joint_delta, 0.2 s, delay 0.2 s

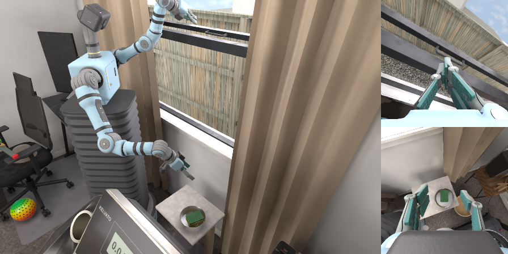R joints 23 30 73 48 -68 -36, 523 -351 966, 53 25 -81, 42 -91 0, 71. L joints 111 -21 49 -51 -112 -125, 534 181 1593, 65 60 -47, 76 -47 45, 0. Torso joints 499. Camera 547 -1195 1758, -2 85 -53, 100 2 1

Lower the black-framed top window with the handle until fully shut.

R500500503498497503500 L488558437548581528500
